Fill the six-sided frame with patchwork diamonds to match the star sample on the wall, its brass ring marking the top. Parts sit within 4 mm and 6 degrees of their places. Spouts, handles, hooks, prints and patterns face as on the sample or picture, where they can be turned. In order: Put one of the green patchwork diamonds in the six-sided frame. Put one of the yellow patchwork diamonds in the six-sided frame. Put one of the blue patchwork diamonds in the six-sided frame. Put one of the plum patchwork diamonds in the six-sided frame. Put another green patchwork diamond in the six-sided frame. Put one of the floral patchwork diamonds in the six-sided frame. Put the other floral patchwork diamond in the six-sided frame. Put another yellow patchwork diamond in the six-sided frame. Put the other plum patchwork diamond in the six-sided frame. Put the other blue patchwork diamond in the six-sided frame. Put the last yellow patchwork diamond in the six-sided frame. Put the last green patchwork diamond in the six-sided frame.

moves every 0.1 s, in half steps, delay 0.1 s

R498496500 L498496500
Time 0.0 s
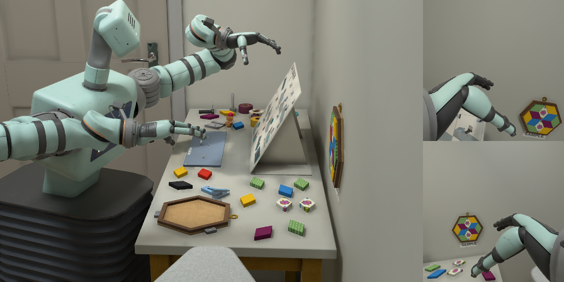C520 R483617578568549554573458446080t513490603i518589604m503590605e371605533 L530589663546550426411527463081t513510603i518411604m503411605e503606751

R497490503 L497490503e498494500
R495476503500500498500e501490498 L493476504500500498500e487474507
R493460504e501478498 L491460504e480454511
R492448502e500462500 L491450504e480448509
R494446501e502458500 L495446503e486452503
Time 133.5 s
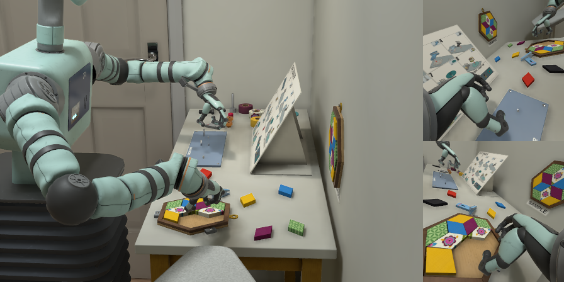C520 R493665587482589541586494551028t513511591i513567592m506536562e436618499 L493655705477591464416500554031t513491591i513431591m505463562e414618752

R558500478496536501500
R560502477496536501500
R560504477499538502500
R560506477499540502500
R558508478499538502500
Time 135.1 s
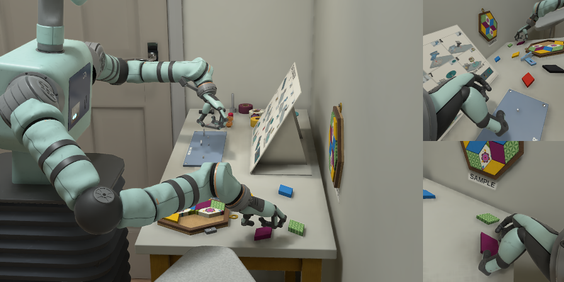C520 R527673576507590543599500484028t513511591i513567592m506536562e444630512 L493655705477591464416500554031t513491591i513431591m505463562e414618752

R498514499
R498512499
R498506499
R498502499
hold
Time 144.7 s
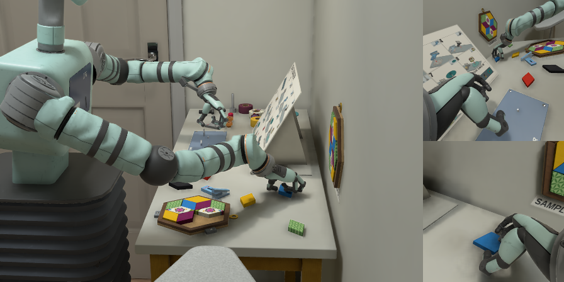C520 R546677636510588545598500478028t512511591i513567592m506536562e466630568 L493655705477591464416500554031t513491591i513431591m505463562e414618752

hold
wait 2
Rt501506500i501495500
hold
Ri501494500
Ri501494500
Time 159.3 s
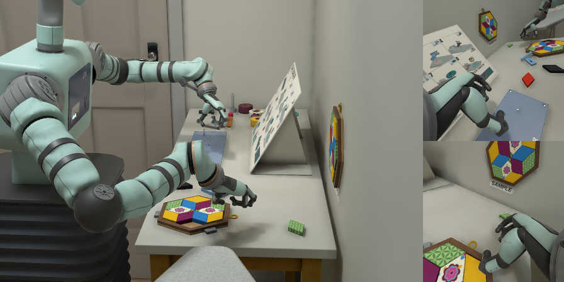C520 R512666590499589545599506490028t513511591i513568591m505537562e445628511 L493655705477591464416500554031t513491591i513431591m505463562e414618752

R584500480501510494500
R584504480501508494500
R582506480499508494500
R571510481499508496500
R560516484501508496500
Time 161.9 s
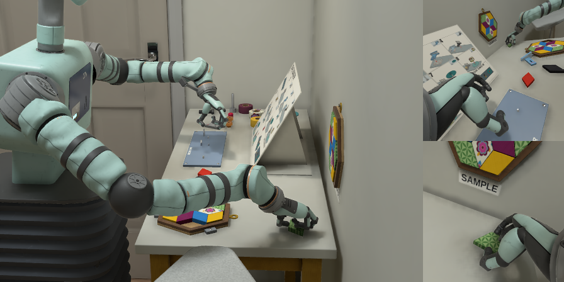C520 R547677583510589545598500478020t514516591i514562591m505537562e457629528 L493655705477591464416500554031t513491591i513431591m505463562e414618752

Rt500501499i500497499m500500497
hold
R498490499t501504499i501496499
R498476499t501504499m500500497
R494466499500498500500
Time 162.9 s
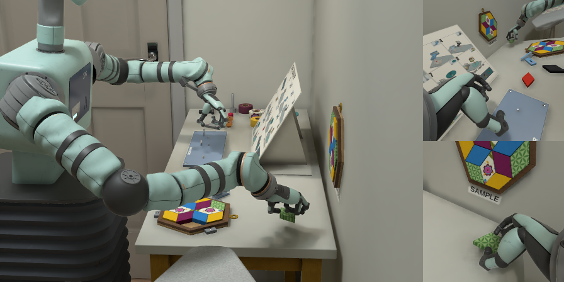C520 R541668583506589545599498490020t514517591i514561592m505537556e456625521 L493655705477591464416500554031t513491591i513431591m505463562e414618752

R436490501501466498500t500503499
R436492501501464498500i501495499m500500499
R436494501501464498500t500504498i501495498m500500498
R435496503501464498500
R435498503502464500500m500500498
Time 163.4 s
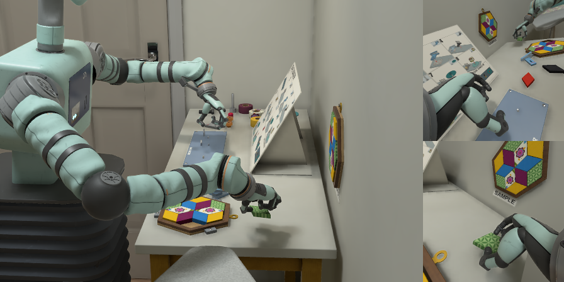C520 R523666584494589545597495523020t514517591i514561592m505537555e449621510 L493655705477591464416500554031t513491591i513431591m505463562e414618752

R435498503502464500500m500501498
R437500503501466498500
R437502503501466498500
R437502503502464500500
R437502503504464499500
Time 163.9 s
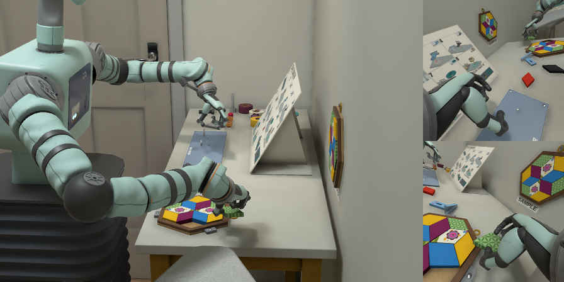C520 R505667584481589541585493553020t514517590i514561592m505538553e442619504 L493655705477591464416500554031t513491591i513431591m505463562e414618752

R435502503504464499500
R435504503501464498500
R441504504501468498500
R449506502502472500500
R459506502502478501500
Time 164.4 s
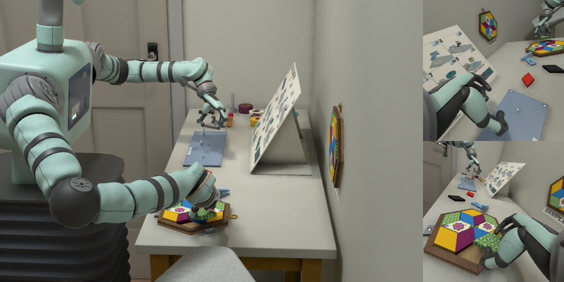C520 R488668585471589535563490577020t514517590i514561592m505538553e436620501 L493655705477591464416500554031t513491591i513431591m505463562e414618752

R472508503502486501500t499503499
R484508502502492500500t499501500i500496499m500500501
R494502499500496500500i500497499m500499502
Rm500499503
hold
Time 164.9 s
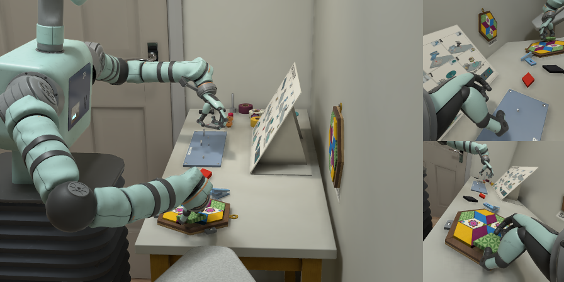C520 R483670585467588533555490583020t514517591i514561592m505537554e435622501 L493655705477591464416500554031t513491591i513431591m505463562e414618752

hold
R498504500490500509500
R498508500479500517500
R500506500486500512500
R500504498495500503500
R500500500
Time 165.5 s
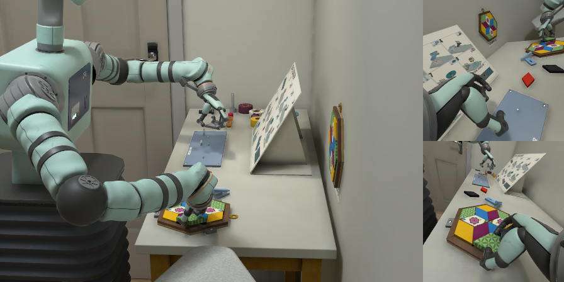C520 R483672585460588525556502583020t514516591i514561592m505537556e439620502 L493655705477591464416500554031t513491591i513431591m505463562e414618752

R500498502502500500500
R498502500505500497500
R498506499511500493500
R497506497514500490500
R497506495516500490500
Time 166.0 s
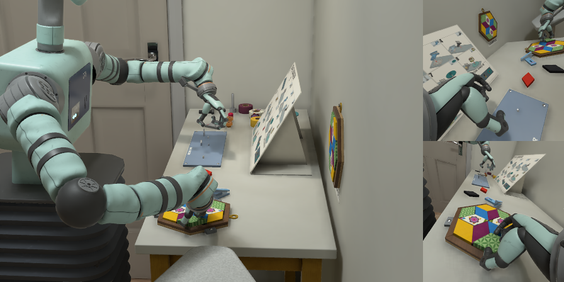C520 R483673586461588528556498583020t514516591i514561592m505537556e438622503 L493655705477591464416500554031t513491591i513431591m505463562e414618752

R495502497511500493500
hold
hold
hold
hold
Rt500501499i500498499m500500501
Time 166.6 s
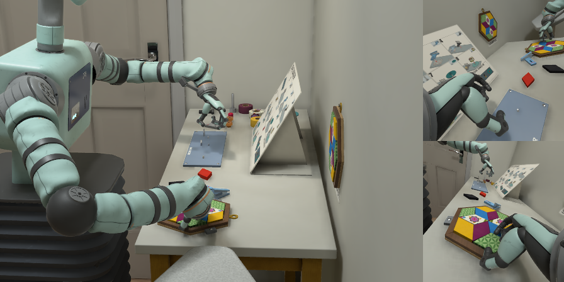C520 R483674585466587535555489583020t514516591i514561592m505537556e434625502 L493655705477591464416500554031t513491591i513431591m505463562e414618752

R500496500t500501500i500499500
Rt500499500i500501500m500500499
Rt500498500m500500499
R498498500t500497500i500503500
Ri499504500m500500503
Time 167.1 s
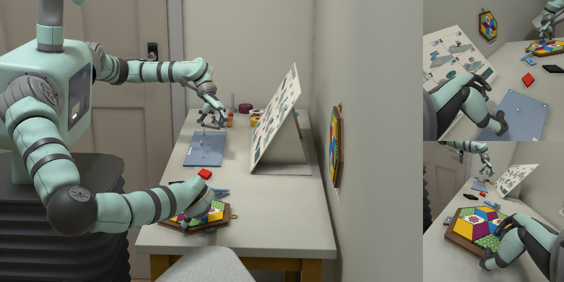C520 R484674585466587535555489583021t514515591i514562592m505537556e434625502 L493655705477591464416500554031t513491591i513431591m505463562e414618752

Rm500500505
R498496499t500498500i500503500
R498486499t499494501i500507502m500500503
R498474499t499489508i500512509m500500502
R498464499t499487512i499513512
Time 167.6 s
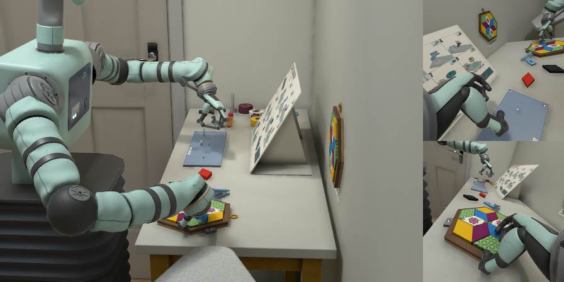C520 R483673586466587535555489583031t513510592i513570594m505537561e435625502 L493655705477591464416500554031t513491591i513431591m505463562e414618752

R496456499
R487444497
R480434494
R471428492
R465430492
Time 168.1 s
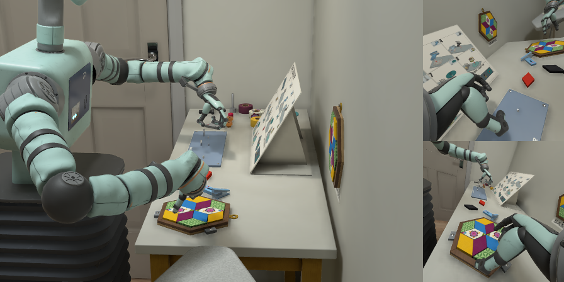C520 R480658585466588534555489582047t513499603i512581604m505537562e434616498 L493655705477591464416500554031t513491591i513431591m505463562e414618752

R463438490
R465448490
R473464492
R482476494
R489488497
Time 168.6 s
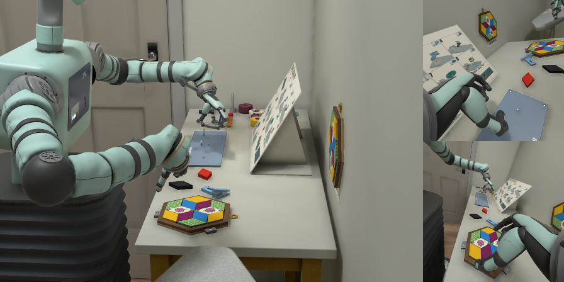C520 R472645582466588535556489582047t513498603i512581604m505537562e429605492 L493655705477591464416500554031t513491591i513431591m505463562e414618752

R496496499
hold
hold
hold
hold
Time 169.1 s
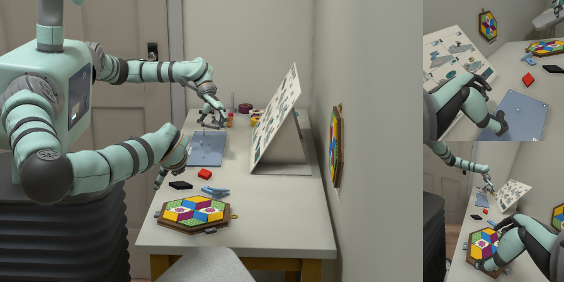C520 R471644582466587535555489583047t513498603i512581604m505537562e428604492 L493655705477591464416500554031t513491591i513431591m505463562e414618752

hold
hold
hold
hold
hold
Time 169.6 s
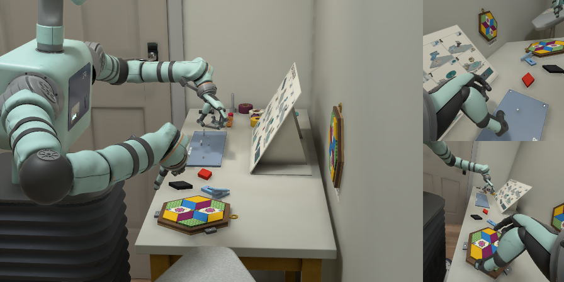C520 R471644582466587535555489583047t513498603i512581604m505537562e428604492 L493655705477591464416500554031t513491591i513431591m505463562e414618752

done
